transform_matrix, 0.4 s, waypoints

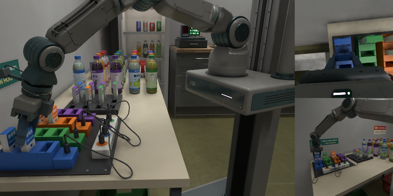R 790 75 90, 32 -13 -94, -37 -93 0, 46. Base. Camera 707 685 357, -38 -87 -30, -92 40 0
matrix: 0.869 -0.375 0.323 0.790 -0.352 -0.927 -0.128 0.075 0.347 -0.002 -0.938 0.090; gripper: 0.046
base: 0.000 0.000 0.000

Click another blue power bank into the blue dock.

matrix: 0.870 -0.371 0.325 0.790 -0.349 -0.929 -0.126 0.075 0.349 -0.004 -0.937 0.074; gripper: 0.035
base: 0.000 0.000 -0.001
